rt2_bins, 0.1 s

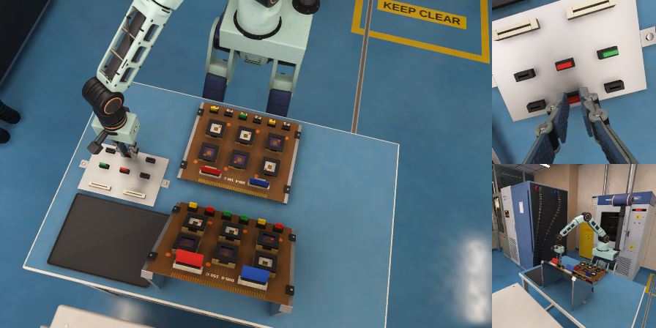R 519 -261 890, 1 0 -100, 0 -100 0, 18. Base. Camera 925 97 1918, -40 -2 -91, -22 97 7

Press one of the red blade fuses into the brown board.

0 127 129 133 128 128 128 238 128 128 128
